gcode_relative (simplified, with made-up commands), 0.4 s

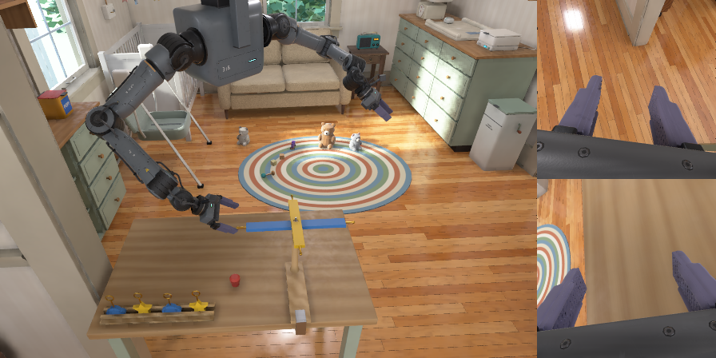R 379 -323 104, 41 69 -60, 68 -66 -30, 94. L 529 425 296, 71 32 -63, 41 -91 0, 52. Base. Camera 1141 -865 937, -59 56 -58, 70 71 -3

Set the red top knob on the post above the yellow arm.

M100 (base) -0.8 -3.2 4.4
